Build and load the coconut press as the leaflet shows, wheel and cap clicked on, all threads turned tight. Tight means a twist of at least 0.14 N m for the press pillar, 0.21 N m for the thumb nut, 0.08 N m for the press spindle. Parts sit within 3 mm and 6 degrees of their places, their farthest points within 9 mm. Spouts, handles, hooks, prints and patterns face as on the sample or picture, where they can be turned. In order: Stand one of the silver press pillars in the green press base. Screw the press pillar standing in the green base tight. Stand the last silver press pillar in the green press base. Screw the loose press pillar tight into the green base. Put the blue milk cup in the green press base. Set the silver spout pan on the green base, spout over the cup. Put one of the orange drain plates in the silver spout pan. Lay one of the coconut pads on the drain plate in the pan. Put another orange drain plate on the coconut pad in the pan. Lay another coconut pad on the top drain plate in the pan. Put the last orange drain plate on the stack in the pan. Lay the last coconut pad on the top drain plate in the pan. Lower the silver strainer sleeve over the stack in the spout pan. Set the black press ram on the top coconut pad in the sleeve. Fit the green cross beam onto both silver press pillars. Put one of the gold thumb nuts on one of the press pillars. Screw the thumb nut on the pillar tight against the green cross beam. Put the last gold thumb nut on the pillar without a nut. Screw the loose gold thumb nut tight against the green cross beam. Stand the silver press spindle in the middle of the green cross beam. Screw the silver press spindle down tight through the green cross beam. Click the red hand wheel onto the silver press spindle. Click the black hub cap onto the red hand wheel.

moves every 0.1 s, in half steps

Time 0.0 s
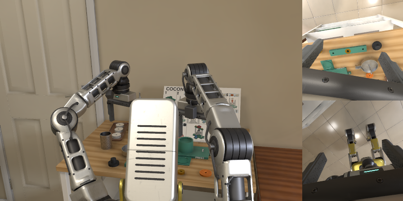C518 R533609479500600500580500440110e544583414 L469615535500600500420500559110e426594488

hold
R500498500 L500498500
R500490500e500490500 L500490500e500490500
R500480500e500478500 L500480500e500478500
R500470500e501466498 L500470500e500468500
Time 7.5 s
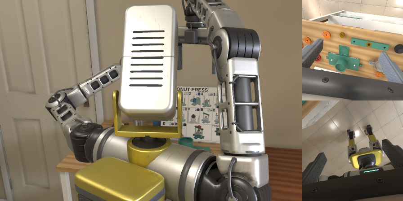C518 R533553479500600500580500440110e544527414 L491610533521598500411520540110e418588513

L500524485504526526500e527486512
L499518488502522521500e520490509
L497514492502518516500e515492506
L498512495501514513500e511494505
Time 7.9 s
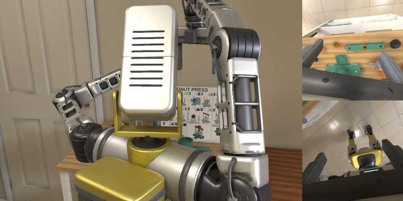C518 R533553479500600500580500440110e544527414 L491614530505600500417504556110e423585515

L500506496500508509500e509496504
L499502497502504505500
hold
hold
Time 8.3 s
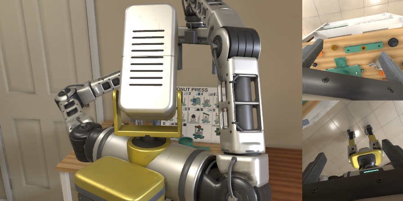C518 R533553479500600500580500440110e544526414 L491615530500600500420500560110e424585516

hold
B500500503
B500500509
B500500518
B500500527
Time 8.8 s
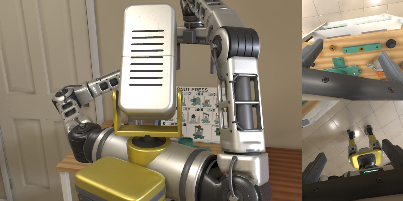C518 R531553480500600500582500442110e544526415 L487615530500600500418500557110e421585514

B500500536
R497500501 B500500544
L498500499 B500500551
B500500557
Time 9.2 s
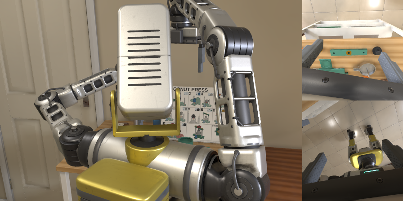C518 R521553485500600500589500454110e542526422 L471615528500600500411500546110e408585504

L497500501 B500500563
B500500568
B500500573
B500500576
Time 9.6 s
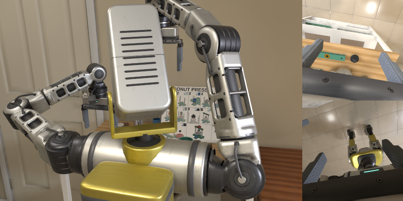C518 R504553489500600500596500473110e537526432 L446615521500600500404500527110e389585484

B500500579
B500500581
B500500581
B500500581
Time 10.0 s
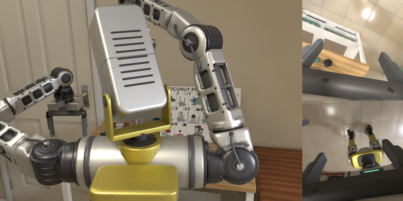C518 R483553490500600500600500497110e529526443 L419615507500600500400500503110e373585457

L501500498 B500500580
B500500578
B500500574
B500500570
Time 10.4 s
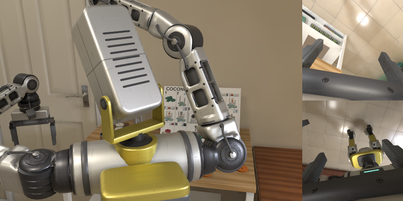C518 R463553485500600500598500521110e519526451 L397615487500600500402500479110e363585427

B500500566
B500500560
B500500554
B500500547
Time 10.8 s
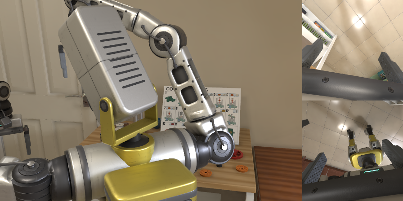C518 R448553478500600500592500539110e510526455 L383615467500600500408500461110e361585403

L501500503 B500500539
B500500531
B500500522
B500500514
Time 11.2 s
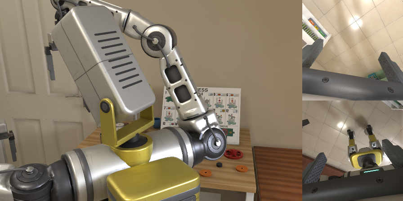C518 R441553474500600500588500548110e505526457 L377615457500600500412500452110e362585391

R501500503 L501500503
B505500501
B515500499
L499500502 B526500500
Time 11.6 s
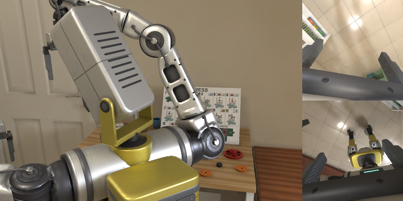C518 R440552475500600500587500548110e503526459 L376615458499600500413500451110e361585392

R498502505 B536500500
B545500500
B553500500
B558500500
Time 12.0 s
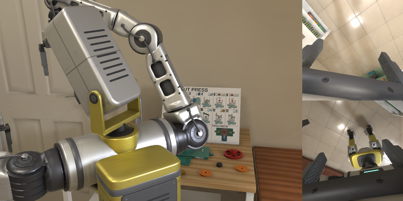C518 R431552492500600500587500548110e494526476 L367615474499600500413500451110e352585408

B563500500
B565500500
B566500500
B565500500
